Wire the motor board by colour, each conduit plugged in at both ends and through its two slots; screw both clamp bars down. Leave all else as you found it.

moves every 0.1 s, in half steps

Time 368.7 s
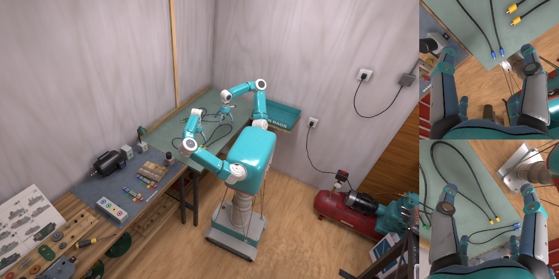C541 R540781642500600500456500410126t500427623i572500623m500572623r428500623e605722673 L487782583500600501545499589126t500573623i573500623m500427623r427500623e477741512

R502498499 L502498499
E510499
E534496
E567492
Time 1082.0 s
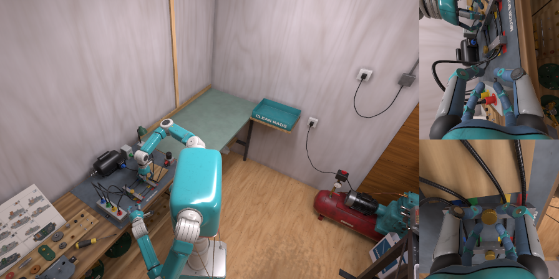C541 R401829526500600500529500404037t500474623i525500623m500525623r475500623e437762586 L398820459462534586580559513027t500520623i520500623m500480623r480500623e458819354

R502496499500398500500e496484501
R502496499499398503500
R502498499499396503500
R501498502500398500500
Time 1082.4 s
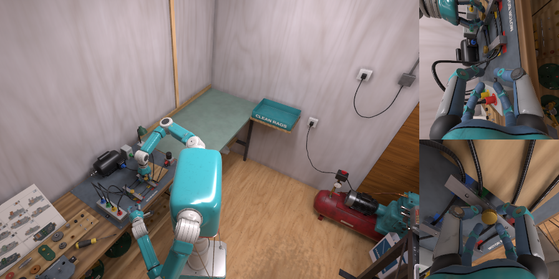C541 R401829526500600500588500452037t500474623i525500623m500525623r475500623e437759586 L398820459462533586580559513027t500520623i520500623m500480623r480500623e458820355

R501496502500398500500
R502498499501398502500
R503498498501398502500
R502498499500402500500t500505500i496500500m500496500r504500500e496488498
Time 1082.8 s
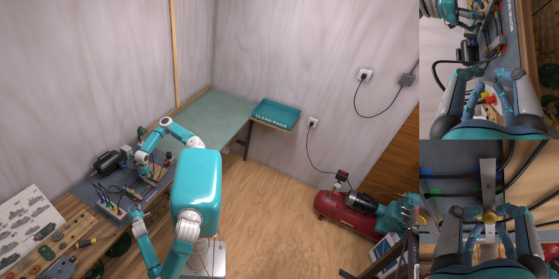C541 R401829525500600500596500527037t500474623i525500623m500525623r475500623e436757586 L398820459462533586580559513027t500520623i520500623m500480623r480500623e458820355

R501502502500424500500m500495500r505500500
R501508502500452500500t500505500i496500500r505500500
R503506501500476500500t500505500i495500500m500495500r505500500
Rt500505500i495500500m500495500r505500500
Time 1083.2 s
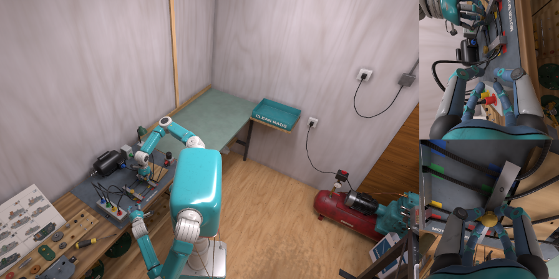C541 R401831526500600500583500555027t500480623i521500623m500521623r479500623e436757586 L398820459462534586580559512027t500520623i520500623m500480623r480500623e458819355

hold
Rt500506497i492500496m500491496r508500496
R502498499500508500500t500517490i477500486m500476486r523500486
R500498500500546500500t500519488i473500483m500473483r526500483
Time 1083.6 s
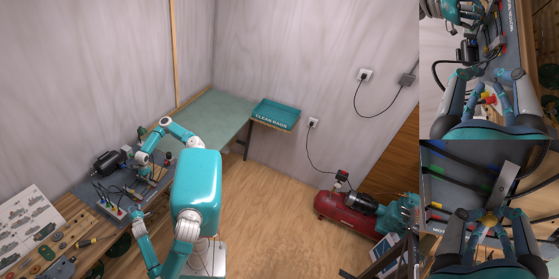C541 R401831526500600500587500550022t500483623i519500622m500518623r483500622e436757586 L398820459462534586580559512027t500520623i520500623m500480623r480500623e458819355

R500496500500588500500t500514493i480500490m500480489r519500490
R500496500500606500500t500515492i479500489m500479488r520500489
R500496500500608500500i478500488m500477487r521500488
R500496500500608500500t500516491i477500487
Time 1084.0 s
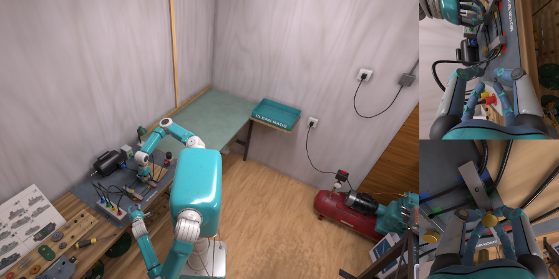C541 R401831526500600500597500474021t500483623i519500622m500518623r483500622e436759586 L398820459462534586580559512027t500520623i520500623m500480623r480500623e458819355

R500496500500608500500e503508501
R502496499500608500500
R502496499500610500500
R500496500500610500500
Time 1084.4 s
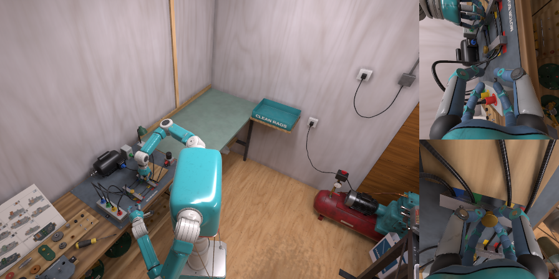C541 R401831526500600501546500411021t500483623i519500622m500518623r483500622e437762586 L398820459462534586580559512027t500520623i520500623m500480623r480500623e458819354

R500496500500608500500e502504503
R502496499498608501500
R502496499499610498500
R502496499499610498500t500517490i476500486m500476485r522500487
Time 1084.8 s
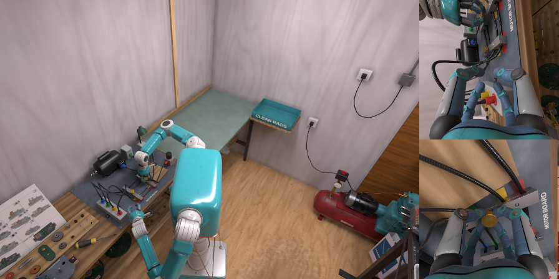C541 R401831526501600500466500406021t500483623i519500622m500518623r483500622e438764586 L398820459462534586580559512027t500520623i520500623m500480623r480500623e458819354

R502496499500608500500t500519488i473500483m501473482r525500484
R502496499500608500500t500516491i477500487m501477486r521500488
R502496499500608500500t500518489i474500484m501474483r524500485
R502494499500608500500t500517491i476500486m501476486r522500487
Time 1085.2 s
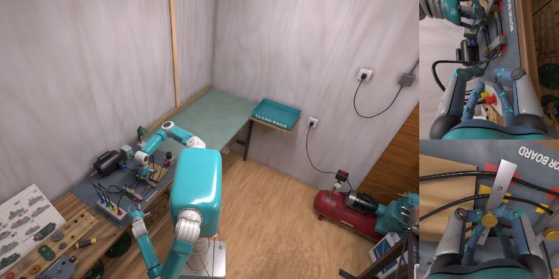C541 R401831526500600500413500451021t500483622i518500622m500518622r483500622e439767587 L398820459462534586580559512027t500520623i520500623m500480623r480500623e458819355

R502494499500608500500t500518489i474500484m501474483r524500485
R502496499498610501500t500521487i471500481m501471480r527500482
R502494499498610501500t500517490i476500485m501476485r523500486e506510501
R502494499500608500500t500520489i473500483m501473483r526500484
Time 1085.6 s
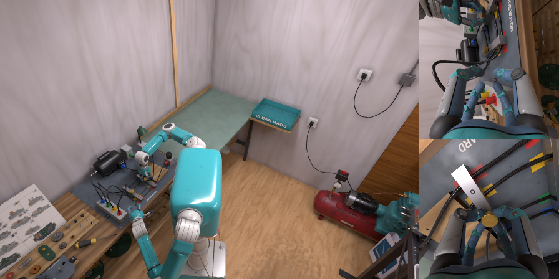C541 R401831526500600500405500531021t500483622i518500622m500518622r483500622e440770587 L398820459462534586580559512027t500520623i520500623m500480623r480500623e458819355

R502494499499608498500t500517491i476500486m501475485r523500487
R502494499500610500500t500517490
R502494499500602500500m501475485
R500494500500562500500m501476485r522500487
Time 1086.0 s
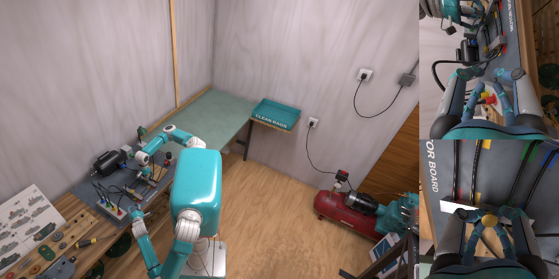C541 R401831526500600500456500590021t500483622i518500622m500518622r483500622e441774586 L398820459462534586580559512027t500520623i520500623m500480623r480500623e458819355

R500494500500522500500
Rt500519489i473500483m501473483r525500484
Rt500522487i470500480m501470479r528500481
Rt500518490i475500485m501475485r524500486
Rt500506497i491500496m500491496r509500496
R500494500500498500500t500499500i501500500m500501500r499500500
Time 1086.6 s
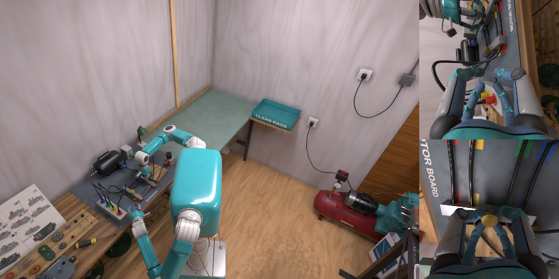C541 R401831526500600500465500594021t500483622i518500622m500518622r483500622e441775586 L398820459462534586580559512027t500520623i520500623m500480623r480500623e458819355

R500490500500486500500t500498500i502500500m500502500r498500500
R500486500500468500500t500497500i503500500m500503500r497500500
R502488499500438500500t500496500i504500500m500504500r497500500
R502496499500412500500t500495500i504500500m500505500r494500500e495480503
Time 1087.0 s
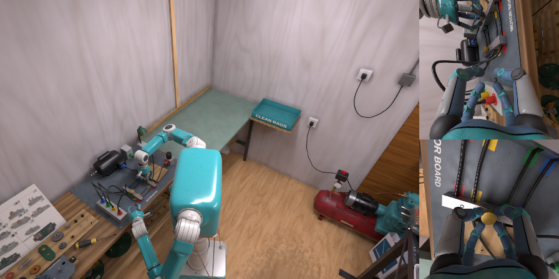C541 R401829526500600500448500586027t500480623i521500622m500520623r480500623e441773586 L398820459462533586580559513027t500520623i520500623m500480623r480500623e458819354

R503498501500402500500i504500500
R503498501501398502500t500497500m500503500
R502498499500396500500
R500498500500398500500
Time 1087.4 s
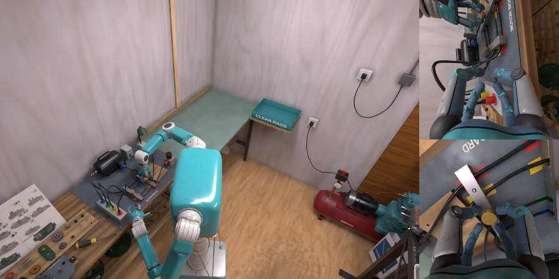C541 R401829526500600500402500518037t500475623i525500623m500525623r475500623e439769586 L398820459462533586580559512027t500520623i520500623m500480623r480500623e458819354

R500498500500398500500
R501498502500398500500
R501498502501398502500
R502498499499398503500e496482501
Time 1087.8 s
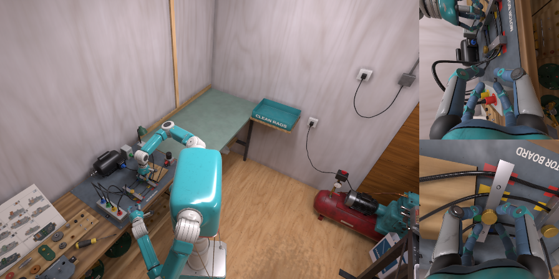C541 R401829526500600500417500444037t500474623i525500623m500525623r474500623e439766587 L398820459462534586580559513027t500520623i520500623m500480623r480500623e458819354

R502498499500396500500
R502496499500398500500
R500496500500398500500
R502498499501398502500
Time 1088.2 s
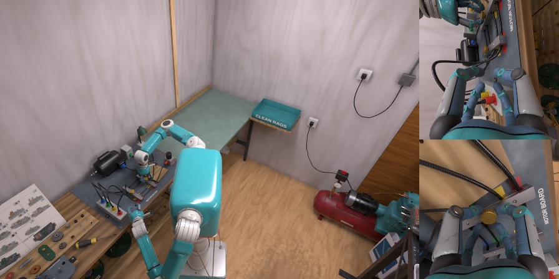C541 R401829526500600500480500402037t500474623i525500623m500525623r474500623e438763587 L398820459462534586580559513027t500520623i520500623m500480623r480500623e458819355

R502498499501396502500
R502496499500396500500
R501498502500398500500
R501498502500398500500
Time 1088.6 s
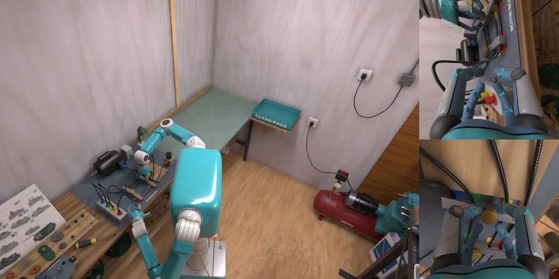C541 R401829526500600500555500417037t500474623i525500623m500525623r474500623e437761587 L398820459462533586580559513027t500520623i520500623m500480623r480500623e458819355

R502498499501398502500
R502496499501398502500e494482499
R502496499500396500500
R502498499500396500500
